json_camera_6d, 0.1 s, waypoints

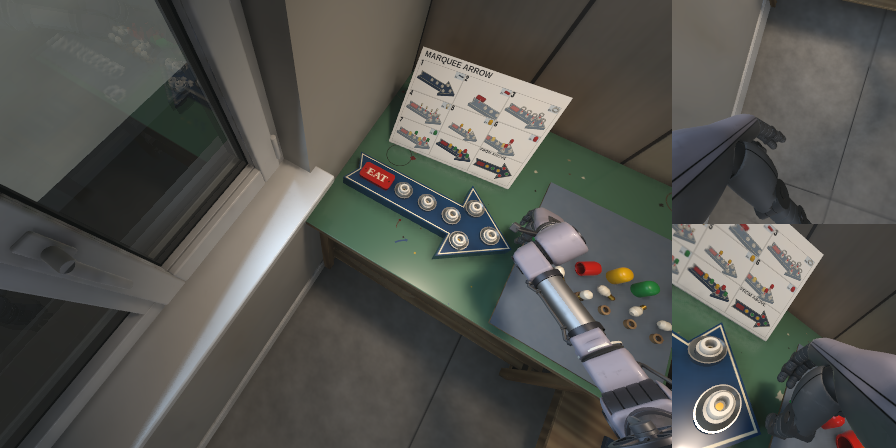R 514 21 882, 0 36 93, 56 -78 30, 42, tips 15 18 124, 23 75 125, 5 75 126, -11 40 66, -27 38 60. L -159 799 841, 30 90 30, 20 25 -95, 96, tips 15 12 123, 26 -105 124, 5 -106 125, -16 -106 122, -40 -102 103. Base. Camera 1733, 0 -36 -93
{"right": {"position": [0.514, 0.021, 0.882], "rotation": [-0.831, -0.520, 0.197, 0.556, -0.776, 0.299], "gripper": 0.042, "thumb": [0.015, 0.018, 0.124], "index": [0.023, 0.075, 0.125], "middle": [0.005, 0.075, 0.126], "ring": [-0.011, 0.040, 0.066], "little": [-0.027, 0.038, 0.060]}, "left": {"position": [-0.159, 0.799, 0.841], "rotation": [0.932, -0.347, 0.102, 0.196, 0.248, -0.949], "gripper": 0.096, "thumb": [0.015, 0.012, 0.123], "index": [0.026, -0.105, 0.124], "middle": [0.005, -0.106, 0.125], "ring": [-0.016, -0.106, 0.122], "little": [-0.040, -0.102, 0.103]}, "base": [0.000, 0.000, 0.000]}

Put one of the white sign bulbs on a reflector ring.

{"right": {"position": [0.554, 0.056, 0.866], "rotation": [-0.764, -0.601, 0.235, 0.645, -0.710, 0.281], "gripper": 0.045, "thumb": [0.015, 0.016, 0.124], "index": [0.023, 0.074, 0.125], "middle": [0.005, 0.075, 0.125], "ring": [-0.012, 0.040, 0.065], "little": [-0.027, 0.038, 0.059]}, "left": {"position": [-0.159, 0.799, 0.841], "rotation": [0.934, -0.343, 0.102, 0.195, 0.248, -0.949], "gripper": 0.096, "thumb": [0.015, 0.012, 0.123], "index": [0.026, -0.105, 0.124], "middle": [0.005, -0.106, 0.125], "ring": [-0.016, -0.106, 0.122], "little": [-0.040, -0.102, 0.103]}, "base": [0.000, 0.000, 0.000]}
